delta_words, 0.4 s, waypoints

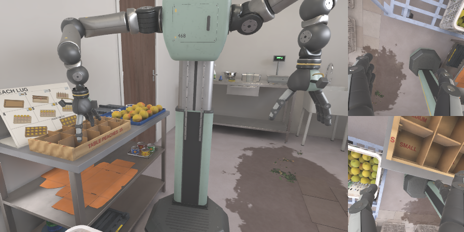R -366 295 802, -1 99 12, -2 -12 99, 120, tips 0 -70 145, 23 98 133, 0 68 147, -23 101 131. L 393 166 605, 0 100 0, -98 0 18, 126, tips 0 76 145, 23 -74 147, 0 -74 147, -23 -74 147. Base. Camera 421, 1 27 96, 100 -2 0

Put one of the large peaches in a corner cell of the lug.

R right 23 down 1 away 88 tipaway 1 cw 11 tipright 1 close 29t500513500i500504496m500483500r500502499 L away 1 B500500500
